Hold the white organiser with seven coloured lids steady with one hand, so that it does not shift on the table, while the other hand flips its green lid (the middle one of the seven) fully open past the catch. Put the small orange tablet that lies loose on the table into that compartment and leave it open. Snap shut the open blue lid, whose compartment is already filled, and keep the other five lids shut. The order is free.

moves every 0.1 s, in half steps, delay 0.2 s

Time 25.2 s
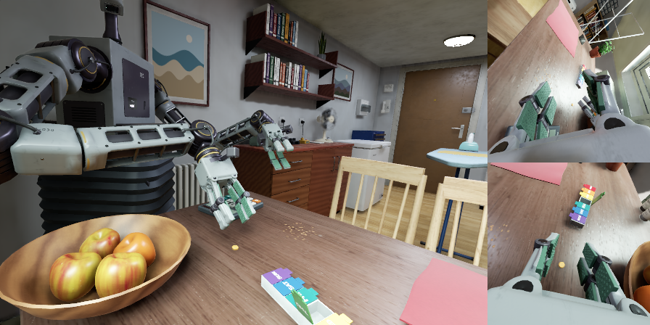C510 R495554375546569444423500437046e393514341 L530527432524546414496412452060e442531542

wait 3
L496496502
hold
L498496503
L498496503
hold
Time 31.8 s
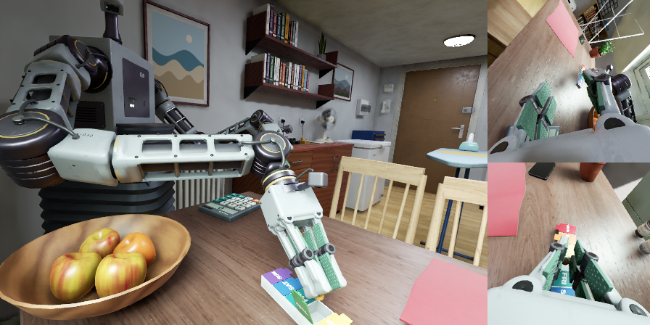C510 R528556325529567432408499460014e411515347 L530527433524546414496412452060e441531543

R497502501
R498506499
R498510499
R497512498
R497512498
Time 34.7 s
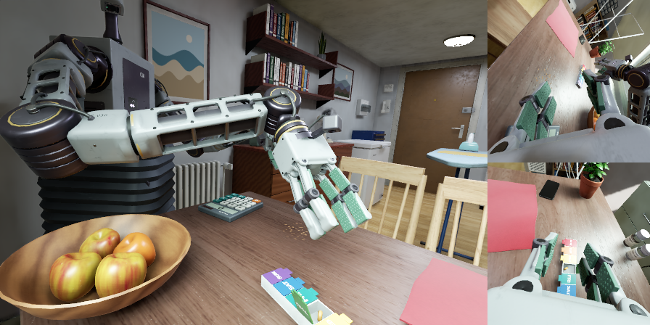C510 R534534329530567432408500460050e419510348 L530527433524546414496412452060e441531543

hold
hold
hold
hold
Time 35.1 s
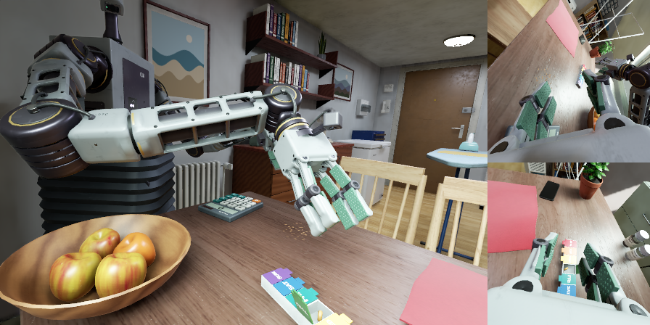C510 R534534329530567432408500460050e419510348 L530527433524546414496412452060e441531543

hold
hold
hold
hold
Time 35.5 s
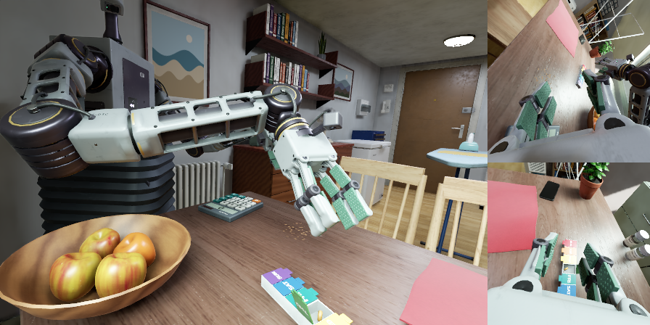C510 R534534329530567432408500460050e419510348 L530527433524546414496412452060e441531543

done
